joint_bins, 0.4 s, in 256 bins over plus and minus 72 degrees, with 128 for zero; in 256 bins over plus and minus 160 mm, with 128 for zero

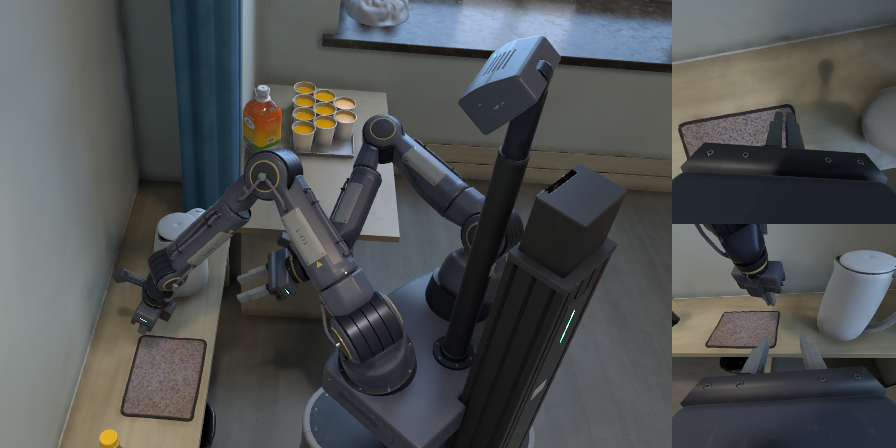R joints -5 80 49 115 21 -57 101, 404 216 154, 57 67 -47, 77 -64 0, 45. L joints -14 59 -60 97 65 28 136, 516 410 70, 28 16 -95, 50 -87 0, 5. Torso joints 170. Camera -473 954 1403, 48 -56 -67, -71 -70 9

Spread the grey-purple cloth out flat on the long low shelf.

128 128 128 128 128 128 128 104 122 101 126 156 134 114 99 80 128
